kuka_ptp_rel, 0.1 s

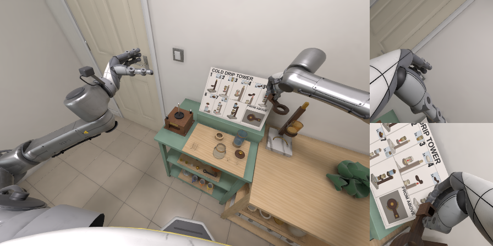R joints 65 62 -61 100 51 -70 36, 749 -334 344, 2 -29 -96, 97 23 -4, 25, tips 15 29 134, 26 71 136, 7 71 135, -11 46 60. L joints 14 63 -21 139 -14 -45 158, 580 243 543, 64 -77 1, -76 -64 -14, 104, tips 9 10 133, 25 -112 135, 7 -113 135, -11 -113 131. Torso joints 834. Base. Camera 133 13 750, 65 11 -75, 17 -99 0

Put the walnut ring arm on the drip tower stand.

R: PTP_REL {A1 0.51, A2 0.74, A3 0.57, A4 -2.07, A5 0.93, A6 -0.99, A7 -0.21}
R: GRIP(10.7)
